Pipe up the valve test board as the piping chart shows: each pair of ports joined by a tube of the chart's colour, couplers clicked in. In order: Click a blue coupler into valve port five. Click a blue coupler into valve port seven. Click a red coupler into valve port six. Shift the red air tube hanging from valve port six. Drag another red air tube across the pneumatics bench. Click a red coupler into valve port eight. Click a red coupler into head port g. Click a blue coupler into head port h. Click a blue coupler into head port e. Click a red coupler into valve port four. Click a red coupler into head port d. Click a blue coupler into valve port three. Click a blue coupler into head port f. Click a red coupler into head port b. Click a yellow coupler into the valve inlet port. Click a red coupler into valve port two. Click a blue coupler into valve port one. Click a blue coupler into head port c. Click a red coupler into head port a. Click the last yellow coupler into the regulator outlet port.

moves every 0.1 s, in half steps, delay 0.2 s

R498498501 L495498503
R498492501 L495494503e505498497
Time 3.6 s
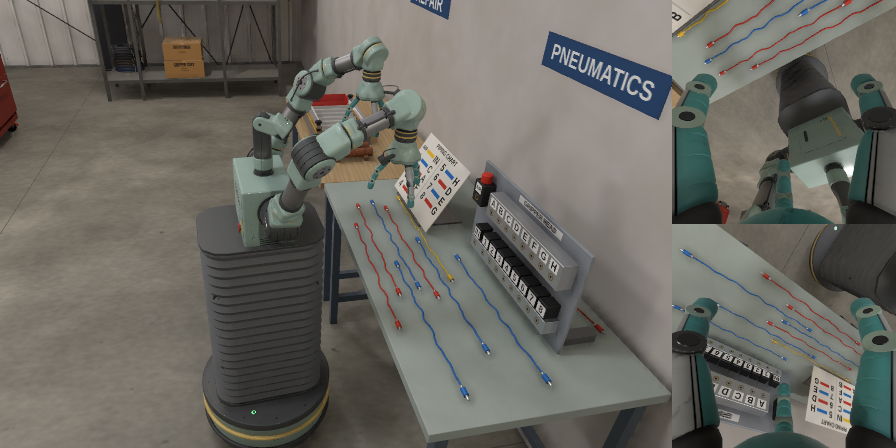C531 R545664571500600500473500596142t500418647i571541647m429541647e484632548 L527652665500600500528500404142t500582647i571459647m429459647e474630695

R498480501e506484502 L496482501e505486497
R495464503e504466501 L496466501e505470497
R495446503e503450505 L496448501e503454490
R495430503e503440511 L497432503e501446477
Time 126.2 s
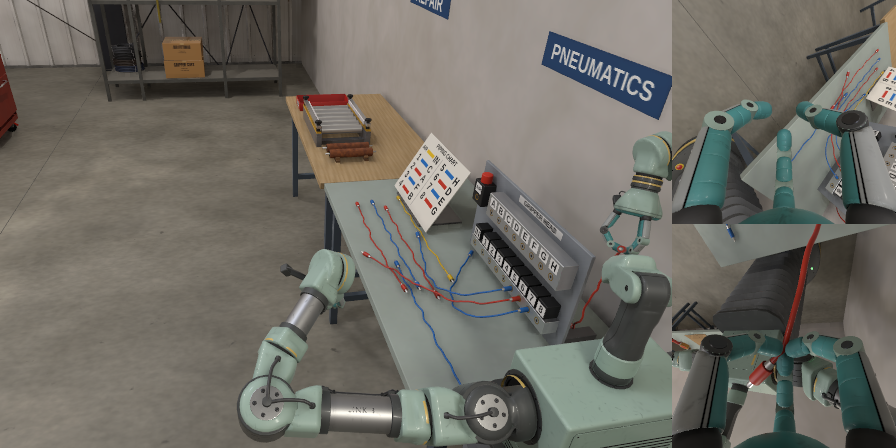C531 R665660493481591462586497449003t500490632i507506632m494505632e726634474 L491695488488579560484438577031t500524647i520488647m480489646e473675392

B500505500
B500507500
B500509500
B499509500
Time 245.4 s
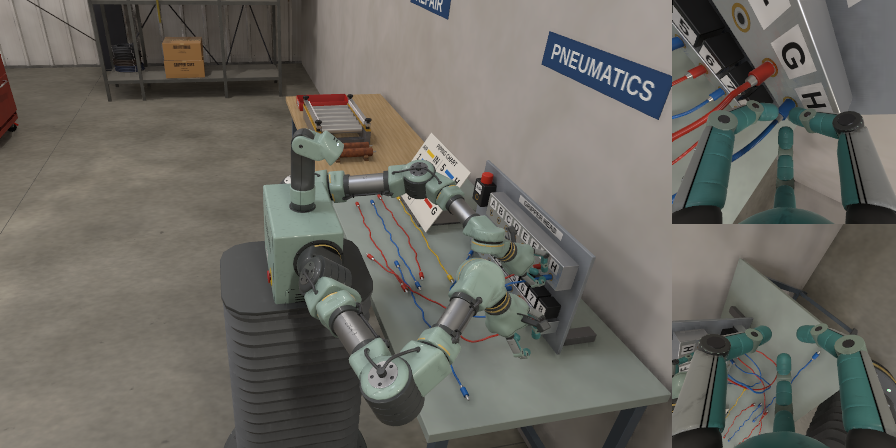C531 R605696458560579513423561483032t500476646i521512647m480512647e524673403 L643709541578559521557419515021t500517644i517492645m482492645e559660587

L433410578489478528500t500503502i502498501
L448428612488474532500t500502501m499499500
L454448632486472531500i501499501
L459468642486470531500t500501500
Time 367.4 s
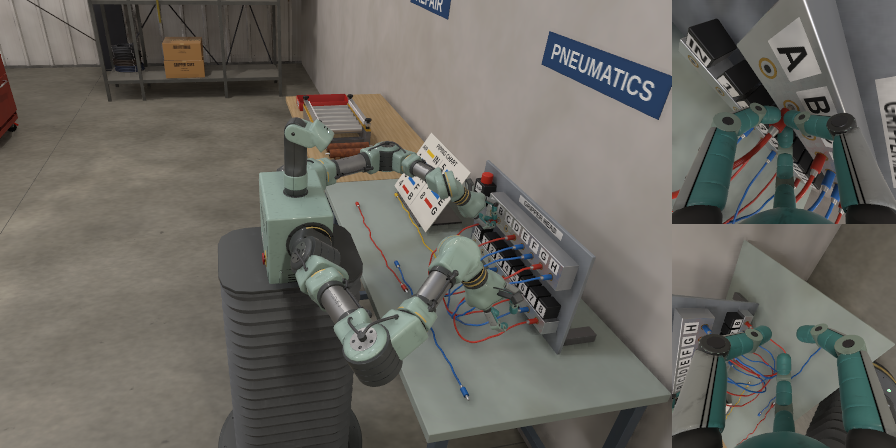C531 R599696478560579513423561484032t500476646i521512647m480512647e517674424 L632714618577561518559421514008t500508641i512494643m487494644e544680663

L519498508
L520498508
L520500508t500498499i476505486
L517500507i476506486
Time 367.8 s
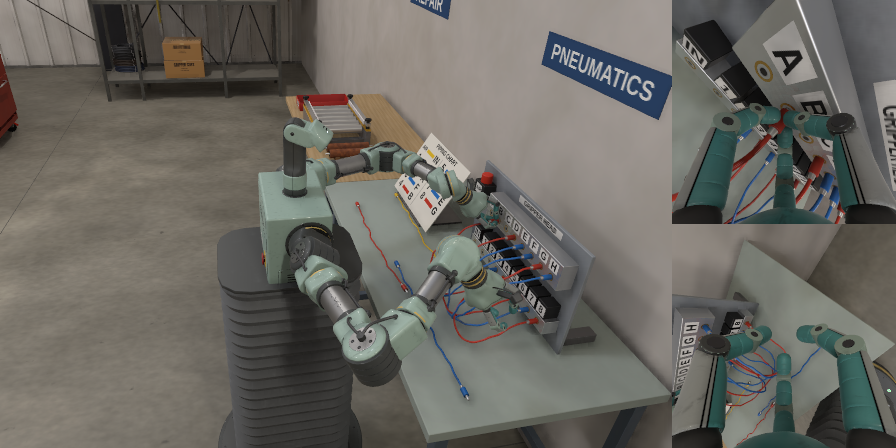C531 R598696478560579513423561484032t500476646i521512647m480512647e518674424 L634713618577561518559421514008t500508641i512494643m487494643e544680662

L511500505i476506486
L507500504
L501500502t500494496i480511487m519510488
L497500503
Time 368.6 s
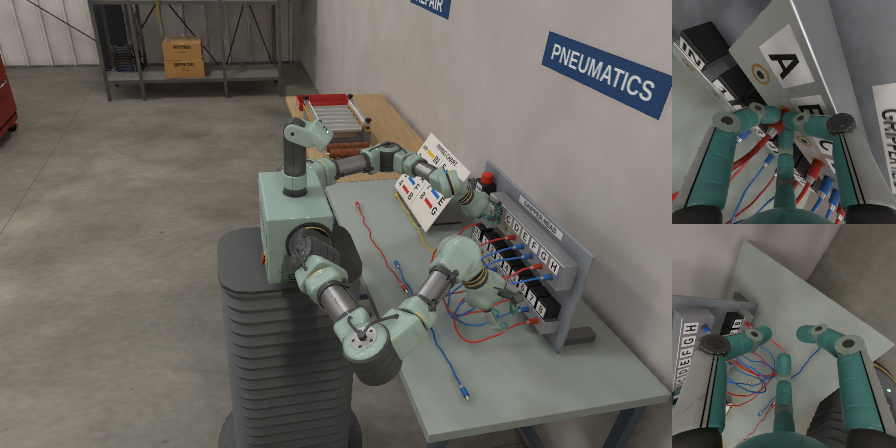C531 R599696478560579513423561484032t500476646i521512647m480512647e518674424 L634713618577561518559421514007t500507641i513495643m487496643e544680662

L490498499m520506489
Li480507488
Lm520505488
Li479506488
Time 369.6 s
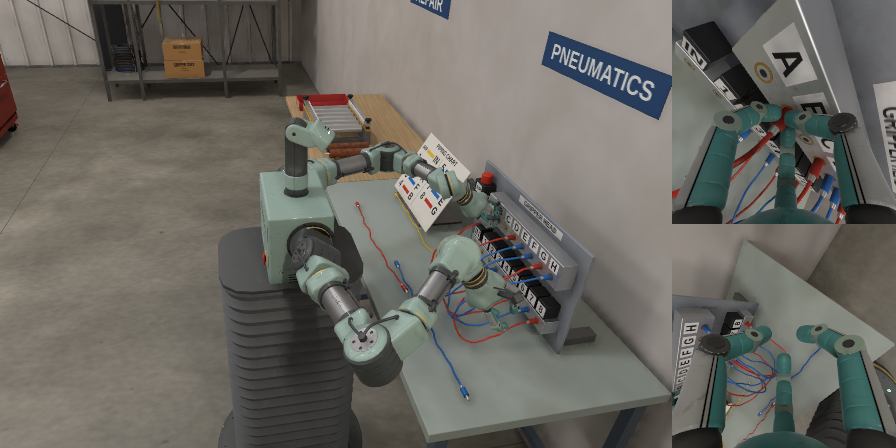C531 R599696478560579513423561484032t500476646i521512647m480512647e517674424 L634714618577561518559420514011t500510641i514496644m485497644e544680663

L490496499
L485492500
L480486498
L468476497
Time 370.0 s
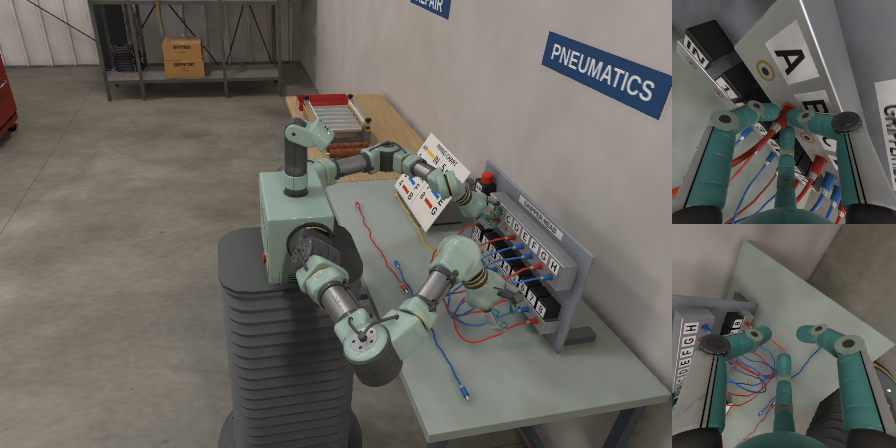C531 R599696478560579513423561484032t500476646i521512647m480512647e517674424 L632713618577561518559421514014t500512641i516494644m484495644e544680663

L456464493t500503501i501499500m499498500
L436448489t500507503i503497501m497496501
L419440484t500508504i504495502m497495502
L403444481t500507504m497496502
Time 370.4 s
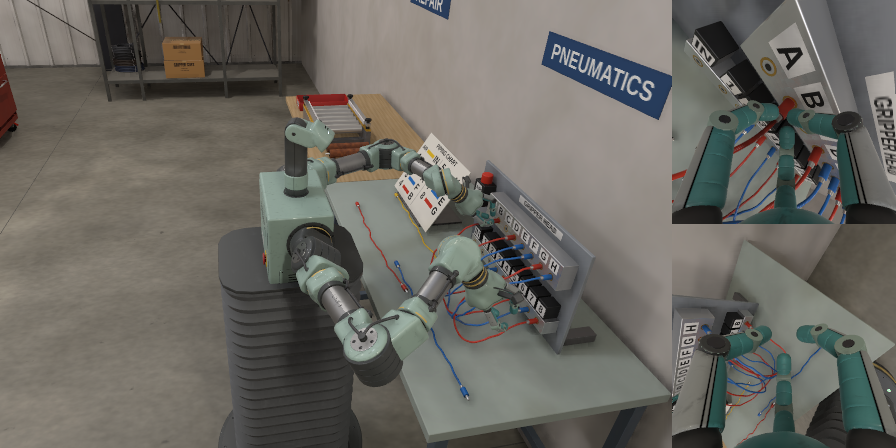C531 R599696478560579513423561484032t500476646i521512647m480512647e517674424 L625708616577561518559420514021t500517643i517493645m482493644e542676665

L394456478t500505502
L397474481t500503501i501498501m499498501
L405486482
L424494488
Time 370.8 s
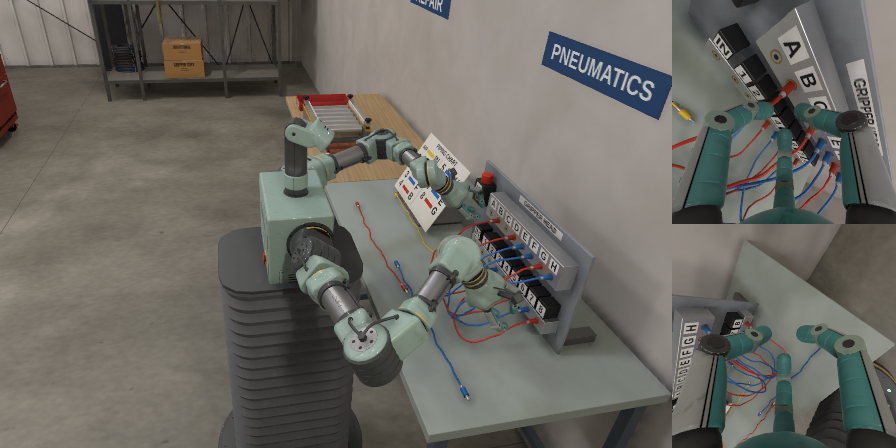C531 R599696478560579513423561484032t500476646i521512647m480512647e517674424 L612702613578560518559420514029t500523646i520489646m480489646e539668668

L446498492
L468498497i501500500
hold
hold
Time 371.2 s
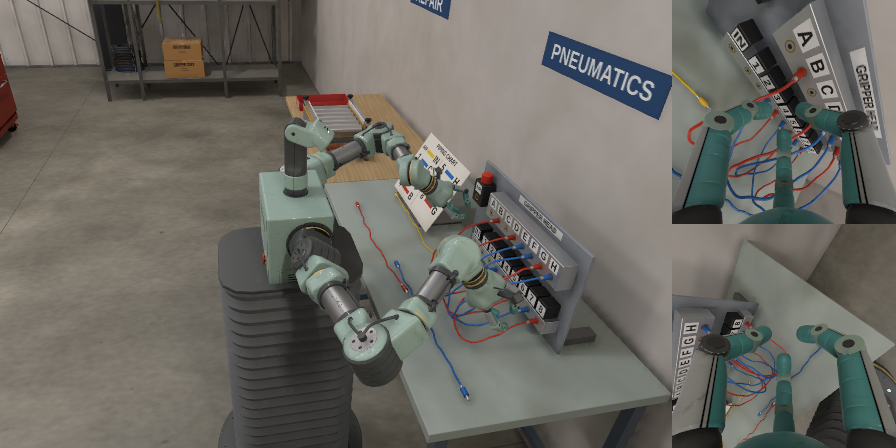C531 R599696478560579513423561484032t500476646i521512647m480512647e517674424 L602701611578560518559420514030t500523646i520488647m480489646e537664668

L496498501
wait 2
B498504502
B493515506
B487530512
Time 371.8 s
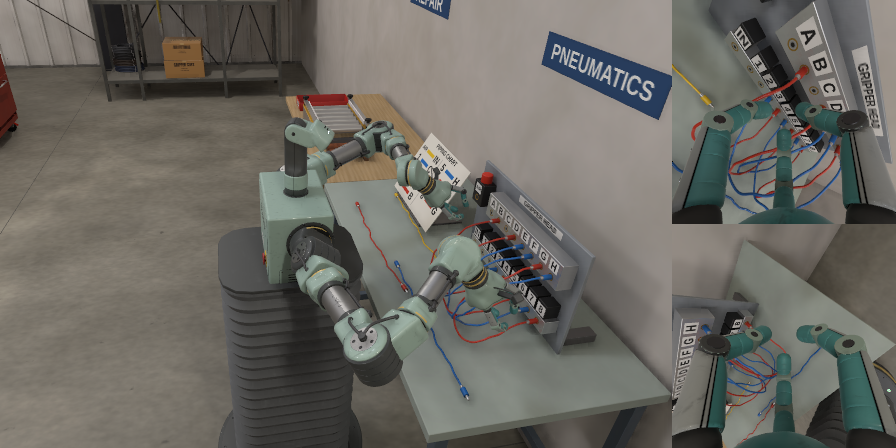C531 R599696478560579513423561484032t500476646i521512647m480512647e517674424 L601701611577561518559421514030t500523646i521488647m480489646e537663669

B481543517
B478552521
B477554521
B478550520
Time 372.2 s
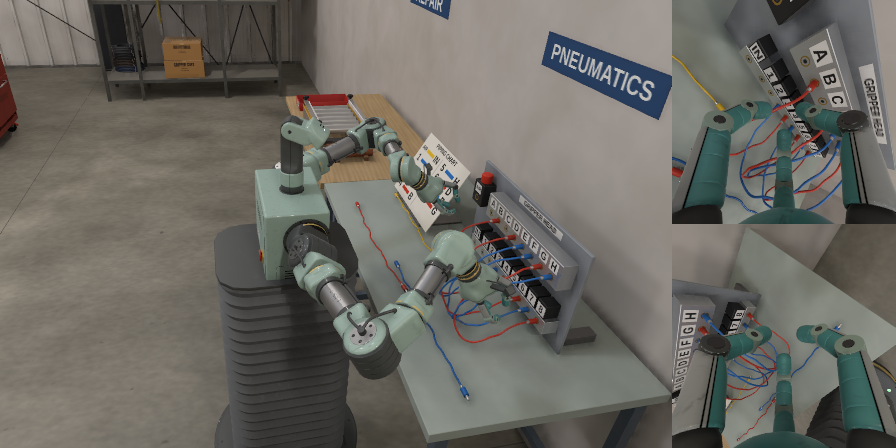C531 R594696494559579515423561481032t500476646i521512647m480512647e514673440 L592702627576561521559421516030t500523646i521488647m480489646e521663687

B482540516
B488526511
B495511505
hold
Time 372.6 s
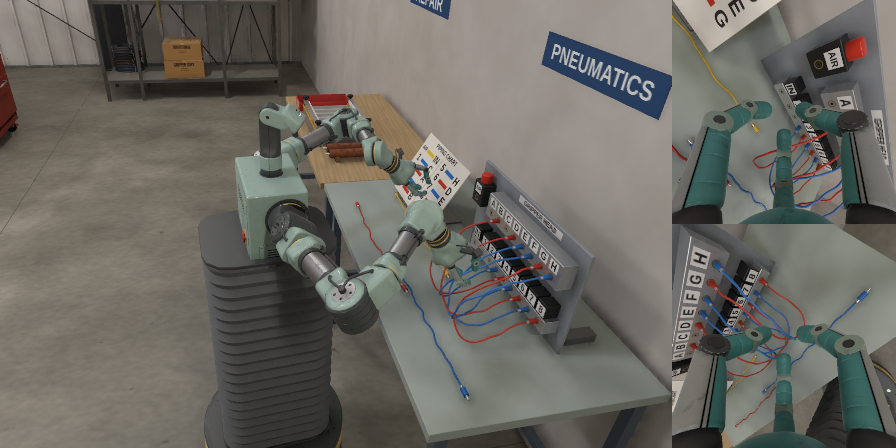C531 R583695521559579518425561476032t500476646i521512647m480512647e508674457 L573701653576561525557420520030t500523646i521488647m480489646e506663702

hold
hold
hold
hold
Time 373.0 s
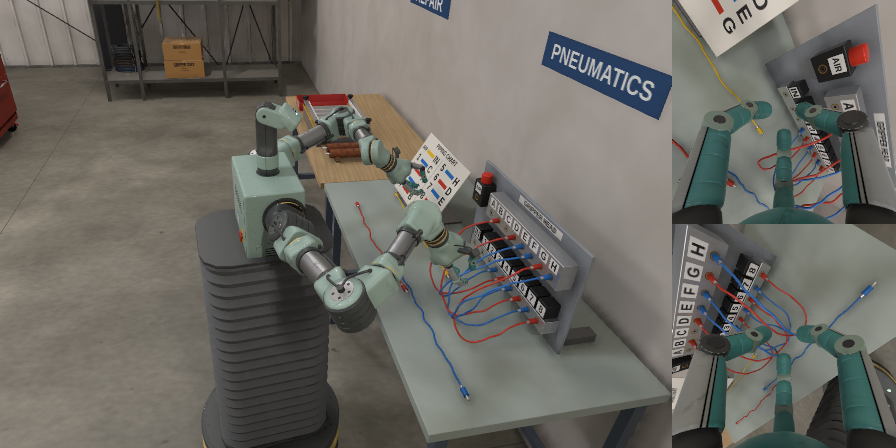C531 R585697518558579519424561477032t500476646i521512647m480512647e508674458 L575702651575561526558421519030t500523646i521488647m480489646e505664703

hold
hold
hold
hold
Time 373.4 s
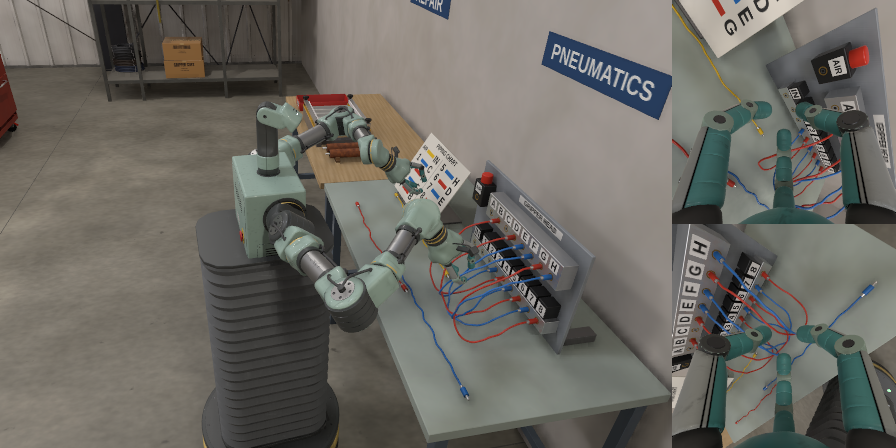C531 R584695520559579518425561476032t500476646i521512647m480512647e508674458 L574701653575561525557420520030t500523646i521488647m480489646e505663703

hold
hold
hold
L498500501
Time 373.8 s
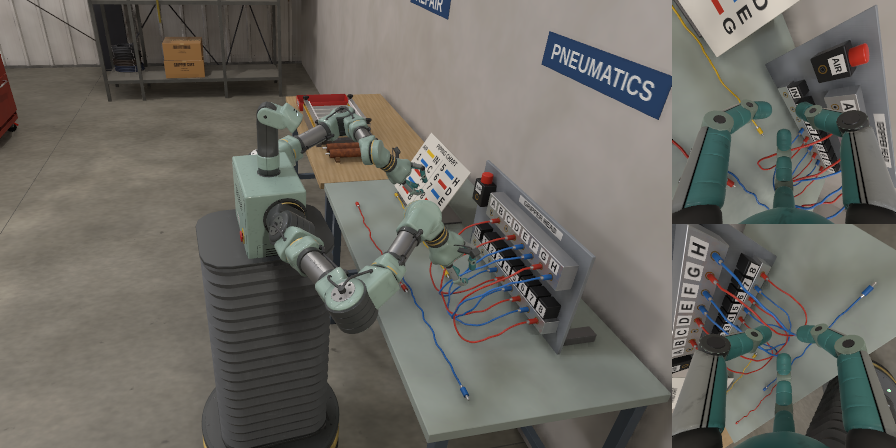C531 R584696519558579519424561477032t500476646i521512647m480512647e508674458 L574702652575561525558421519030t500523646i521488647m480489646e505663703

L508520494
R498498499 L523540486498500499500
L554550474487502496500
L584544465474506490500
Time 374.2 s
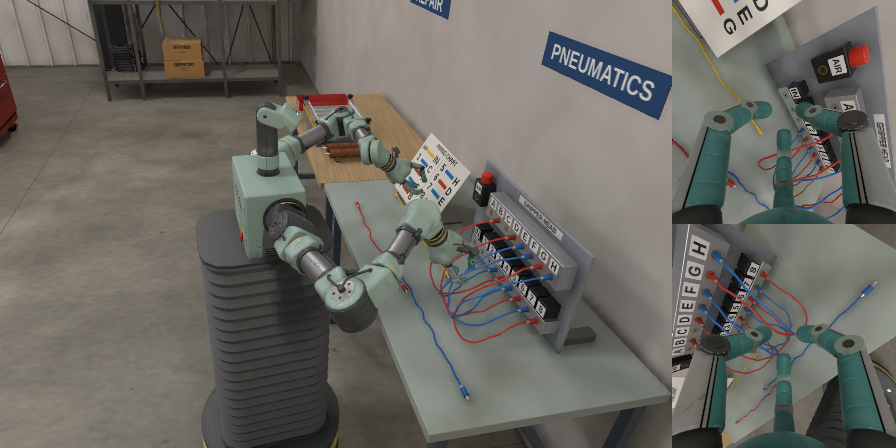C531 R584696520559579518425561477032t500476646i521512647m480512647e508674458 L575703652575561525557420519030t500523646i521488647m480489646e506665702

L606530459465512483500
L615520459465518477500
L616510462469524472500
L613502463474528469500
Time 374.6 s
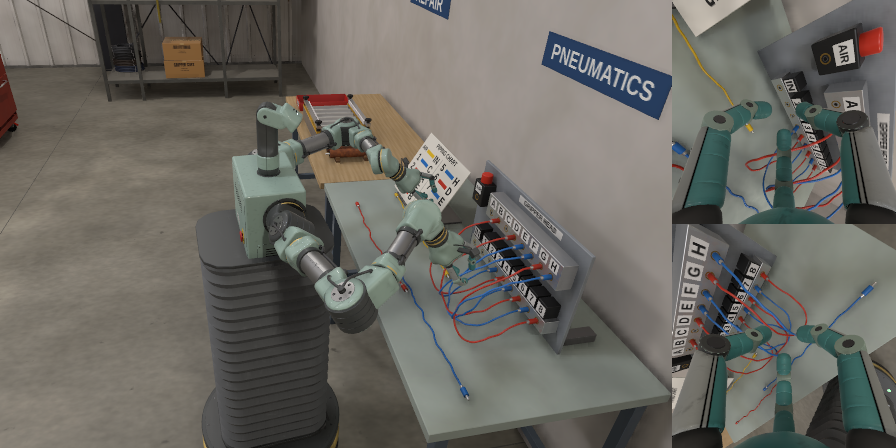C531 R584696519558579518424561477032t500476646i521512647m480512647e508674458 L588710646579560515555421528031t500523646i521488647m480489646e511678700

L608498468480532469500
L600496467486536469500
L588498470493540469500
L576502471499544468500
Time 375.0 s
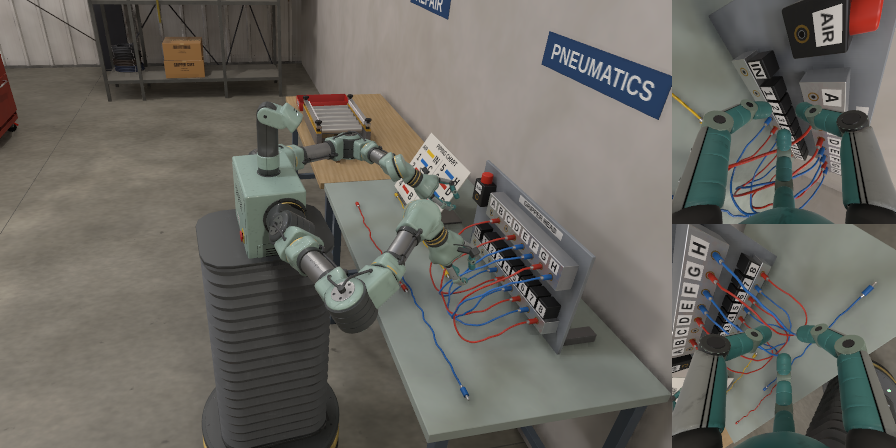C531 R584696519558579518425561477032t500476646i521512647m480512647e508674458 L606711639587549496547418532031t500523646i521488647m480489646e512689697

L560506474505544470500
L547512475508546473500
L532520476511546476500
L521528477515546479500
